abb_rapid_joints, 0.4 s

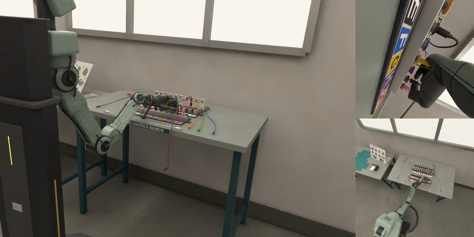R joints 13 23 105 -38 -55 -53, 712 -308 929, 16 -97 -21, 99 16 2, 4, tips 22 39 128, 24 73 130, 8 53 88, -13 50 76. Torso joints 459. Base. Camera -845 -835 1400, 90 31 -31, 34 -94 7
MoveAbsJ [13.0,23.1,104.8,-37.6,-54.7,-52.5], vmax, fine, tool0;
g_MoveTo 4.4;
Set_thumb [22.2,39.5,128.2];
Set_index [23.8,73.2,130.5];
Set_middle [8.0,52.8,87.5];
Set_ring [-13.3,49.8,76.4];
Set_torso [459.0];
Set_base [0.0,0.0,0.0];

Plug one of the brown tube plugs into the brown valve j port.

MoveAbsJ [13.3,23.3,105.2,-36.9,-54.9,-51.2], vmax, fine, tool0;
g_MoveTo 7.3;
Set_thumb [22.3,37.3,128.8];
Set_index [23.4,75.2,130.2];
Set_middle [8.0,52.4,89.5];
Set_ring [-13.3,48.6,79.6];
Set_base [0.1,0.0,0.0];
